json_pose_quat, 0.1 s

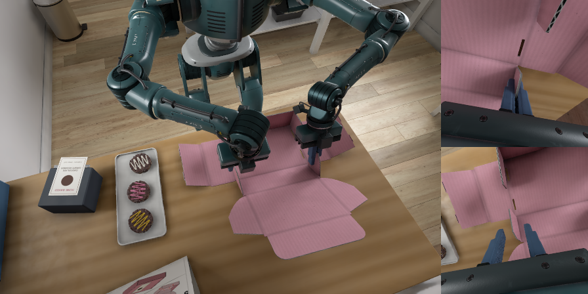R 532 -127 122, -14 1 -99, 6 100 0, 35. L 550 104 51, 37 -1 -93, 5 100 1, 2. Base. Camera 796 -254 724, -48 14 -87, 29 96 -1
{"right": {"position": [0.532, -0.127, 0.122], "rotation": [0.070, -0.032, -0.997, 0.000], "gripper": 0.035}, "left": {"position": [0.550, 0.104, 0.051], "rotation": [0.188, 0.028, 0.982, 0.001], "gripper": 0.002}, "base": [0.000, 0.000, 0.000]}

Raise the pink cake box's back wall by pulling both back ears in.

{"right": {"position": [0.532, -0.126, 0.112], "rotation": [0.081, -0.032, -0.996, 0.000], "gripper": 0.020}, "left": {"position": [0.541, 0.105, 0.045], "rotation": [0.261, 0.029, 0.965, 0.001], "gripper": 0.000}}
